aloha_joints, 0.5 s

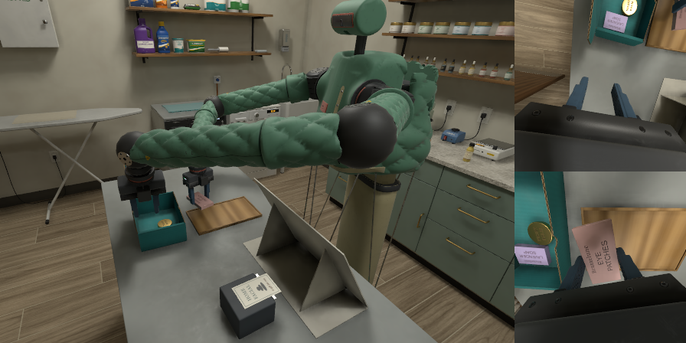R joints 74 26 -89 104 74 -87 141, 707 33 104, 0 0 -100, -90 -45 0, 56. L joints 102 49 -111 89 108 -68 -46, 876 303 249, 3 -24 -97, -99 -14 0, 43. Torso joints 803. Base. Camera 782 1048 715, -26 -86 -44, -96 28 3
[1.773, 0.850, -1.931, 1.556, 1.886, -1.185, -0.811, 0.39, 1.291, 0.458, -1.559, 1.808, 1.289, -1.515, 2.465, 0.51, 0.803, 0.000, 0.000, 0.000]

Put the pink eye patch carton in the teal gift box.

[1.773, 0.850, -1.931, 1.556, 1.885, -1.184, -0.812, 0.39, 1.343, 0.469, -1.565, 1.753, 1.344, -1.507, 2.021, 0.42, 0.804, 0.000, 0.000, 0.000]
